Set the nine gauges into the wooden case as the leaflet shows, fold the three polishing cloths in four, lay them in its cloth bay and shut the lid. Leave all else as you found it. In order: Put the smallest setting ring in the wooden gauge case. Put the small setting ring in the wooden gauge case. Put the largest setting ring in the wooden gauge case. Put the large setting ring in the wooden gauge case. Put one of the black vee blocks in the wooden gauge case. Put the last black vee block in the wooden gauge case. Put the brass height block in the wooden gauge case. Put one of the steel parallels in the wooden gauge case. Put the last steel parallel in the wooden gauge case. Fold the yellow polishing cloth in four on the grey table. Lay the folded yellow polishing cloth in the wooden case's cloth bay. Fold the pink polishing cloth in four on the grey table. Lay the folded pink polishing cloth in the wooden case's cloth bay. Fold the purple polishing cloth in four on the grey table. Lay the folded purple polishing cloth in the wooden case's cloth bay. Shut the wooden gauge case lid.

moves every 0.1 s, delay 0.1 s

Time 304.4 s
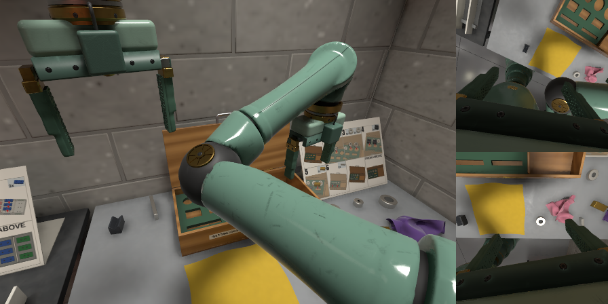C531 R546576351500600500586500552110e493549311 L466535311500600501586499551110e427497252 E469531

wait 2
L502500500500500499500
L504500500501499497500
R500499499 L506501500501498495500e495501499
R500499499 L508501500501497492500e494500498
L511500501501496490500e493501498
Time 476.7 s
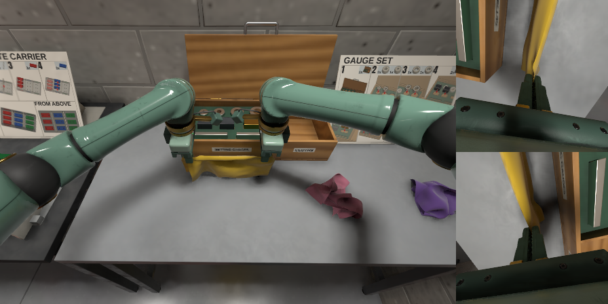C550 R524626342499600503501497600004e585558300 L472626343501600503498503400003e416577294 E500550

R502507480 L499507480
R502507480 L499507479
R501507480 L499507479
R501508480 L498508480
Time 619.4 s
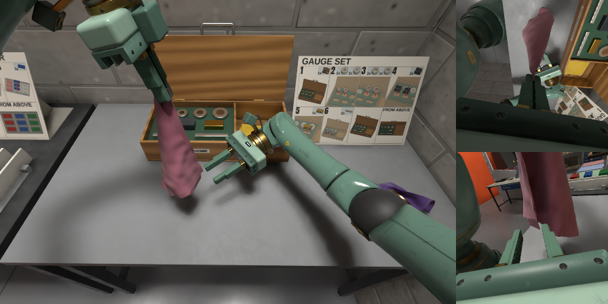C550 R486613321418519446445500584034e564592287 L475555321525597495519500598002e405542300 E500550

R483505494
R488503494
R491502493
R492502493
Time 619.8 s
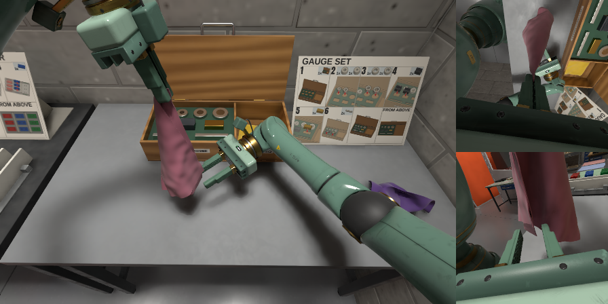C550 R480614319418519446445500584034e561593286 L475555321525597495519500598002e405542300 E500550

hold
R498500498
hold
R500499499500500500466
R500499500
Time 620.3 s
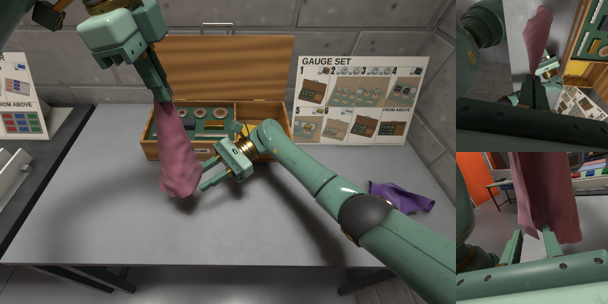C550 R479615318418519446445500584034e560594285 L475555321525597495519500598002e405542300 E500550

hold
hold
hold
hold
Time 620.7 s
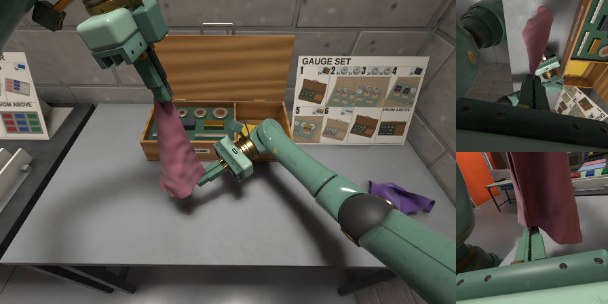C550 R479615318418519446445500584002e560594285 L475555321525597495519500598002e405542300 E500550

hold
hold
hold
hold
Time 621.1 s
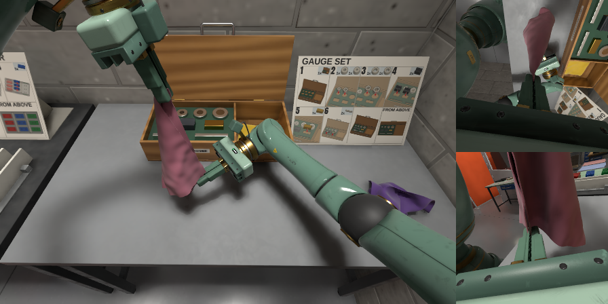C550 R479615318418519446445500584002e560594285 L475555321525597495519500598002e405542300 E500550

hold
hold
hold
R511498501501502495500 L499499501500497498500
R521495502503503490500 L499499502501495496500
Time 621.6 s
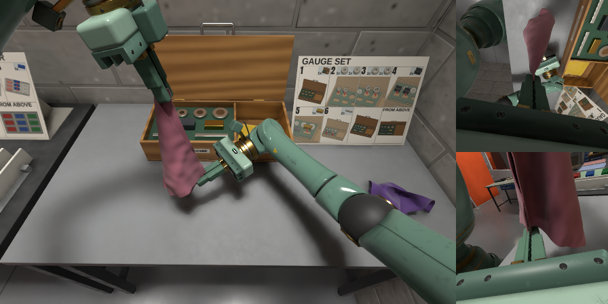C550 R480614318418521447446501584002e562594285 L475555322526596496517500598002e405542300 E500550

R526493503503504489500 L499500503501494495500
R524492502503504489500 L499500503501494496500
R523491503503504489500 L499500503501494496500
R524490503503504489500 L499500503501494495500
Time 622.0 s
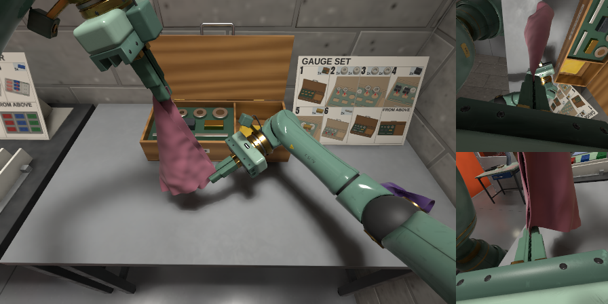C550 R489612319419535453451505587002e575592284 L474555323532595499509498600002e403546299 E500550

R523489503503504489500 L499500503501494495500
R522488503503504488500 L499501504501494496500
R522488504503504488500 L499501503501494496500
R521487504503504489500 L499501503501494495500
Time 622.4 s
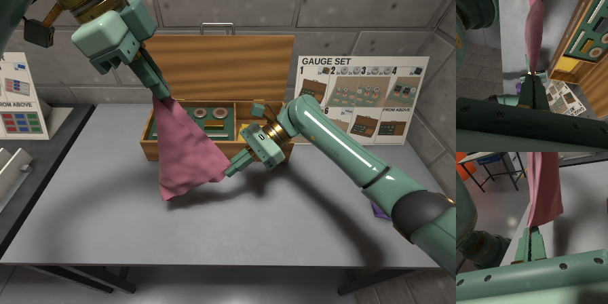C550 R499608320424551460458508590002e585587285 L474555325538592503500496600002e401550297 E500550

R520487504503503489500 L498501503501494495500
R520486504503504488500 L498502503501494496500
R520486504503504488500 L499503503501494496500
R519486503503504489500 L499503503501493495500
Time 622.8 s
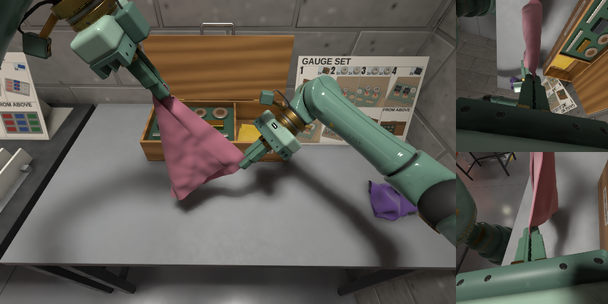C550 R508602322431565467465510593002e593580287 L473556326543590508492495600002e400554296 E500550

R518486503503504489500 L499503504501493495500
R517486503503504489500 L498504504501494496500
R517486504504504488500 L499505503501494496500
R516486505503504488500 L499505503501494495500
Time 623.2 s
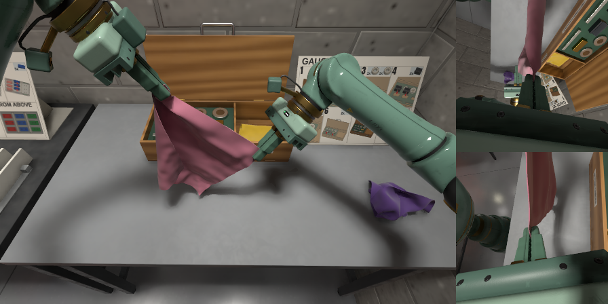C550 R515597324441576474472511596002e598572288 L472558328548587513482495598002e399560294 E500550

R514485504503504488500 L499506503501494496500
R513485504503504489500 L498507503501494496500
R513485504504504489500 L499508503501493496500
R512486504503504488500 L499508503501493495500
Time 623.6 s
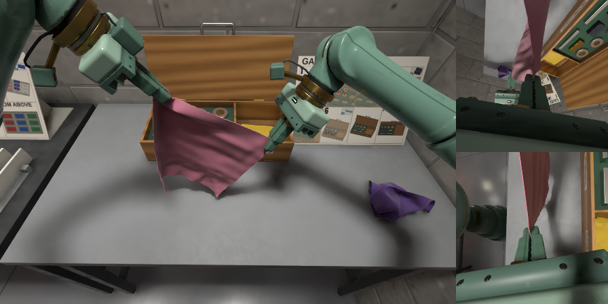C550 R521591326453586482480510597002e600563291 L472561329552583519473495596002e398566291 E500550

R510486504503504488500 L499509503501494495500
R509487504503504488500 L499510503501494495500
R508488504503504489500 L499511504501494496500
R508488505503504488500 L499513503501494496500
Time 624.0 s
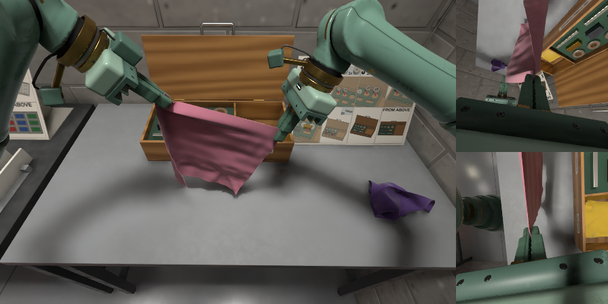C550 R526586328468594488487508599002e600553294 L472565331556579525464497593002e398573287 E500550

R506488505503504488500 L499514503501494496500
R505489505504505488500 L498514503502494496500
R504490504504505489500 L498515503501493496500
R503491504503504488500 L499517503501493495500
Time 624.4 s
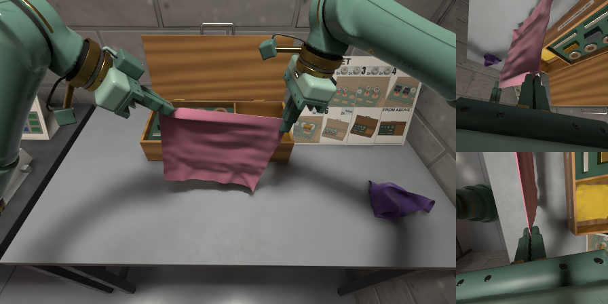C550 R528581330484599495495504600002e597544297 L471571333558575531456497590002e398581282 E500550

R501492505503504488500 L499518503501494495500
R500493505503504489500 L498518504501494496500
R500496503502503493500 L498511502501496498500
hold
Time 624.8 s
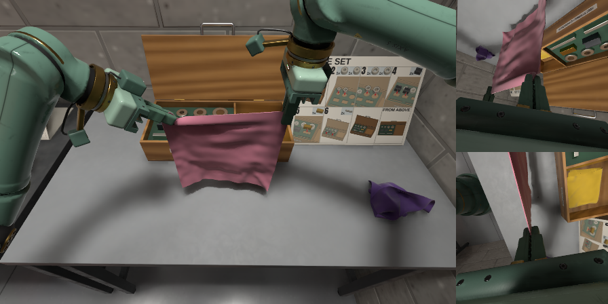C550 R528578332499600499501501600002e592537299 L471578334560571537448500586002e400589276 E500550

hold
hold
hold
hold
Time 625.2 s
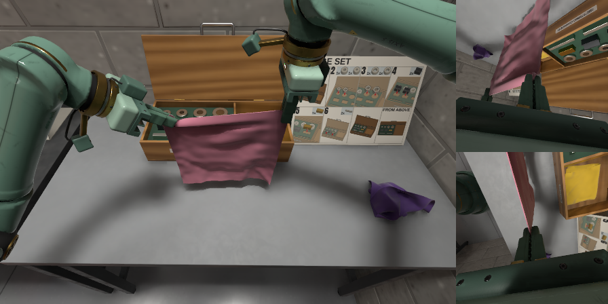C550 R528578333500600500501500600002e592537299 L470579334560571537448499585002e400590276 E500550

R501499499
hold
hold
hold
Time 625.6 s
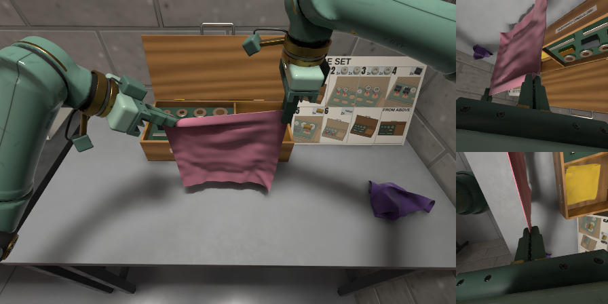C550 R529578332500600500501500600002e592537299 L470579334560571537448499585002e400590276 E500550

hold
hold
hold
hold
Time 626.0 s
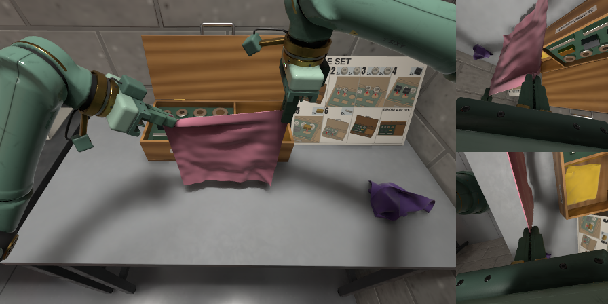C550 R529578332500600500501500600002e592537299 L470579334560571537448499585002e400590276 E500550

hold
hold
hold
hold
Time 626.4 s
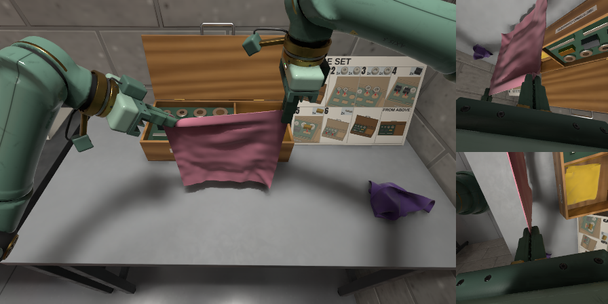C550 R529578332500600500501500600002e592537299 L470579334560571537448499585002e400590276 E500550

hold
hold
hold
hold
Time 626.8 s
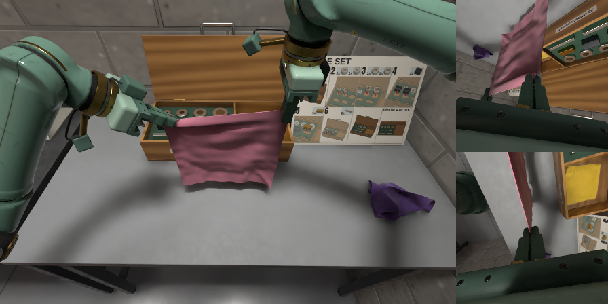C550 R529578332500600500501500600002e592537299 L470579334560571537448499585002e400590276 E500550

hold
hold
R500504508 L500503508
R500508516 L500507517
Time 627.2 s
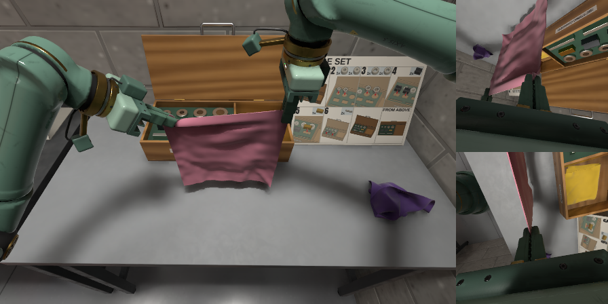C550 R528579334500600500501500600002e592537300 L470579335560571537448499585002e401590277 E500550

R501510521 L500508521
R501509521 L500508521
R500508520 L499508521
R500508520 L499508520
